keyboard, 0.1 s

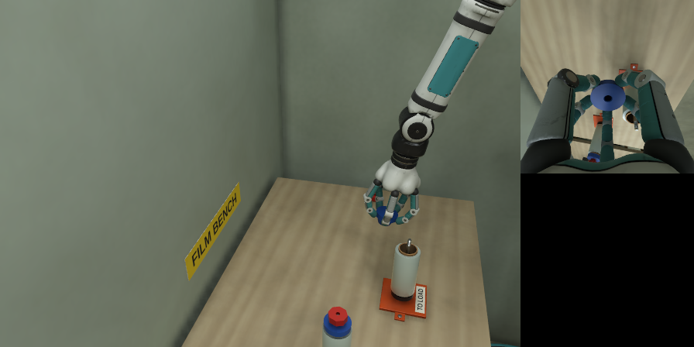R 279 677 918, -16 99 4, 30 8 -95, 48, tips 0 -32 146, 31 -10 146, 20 27 146, -19 26 147, -29 -9 146. Base. Camera 1675, -3 51 86, 100 6 0

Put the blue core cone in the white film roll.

> d6 r15 s18 q2 l2 x15
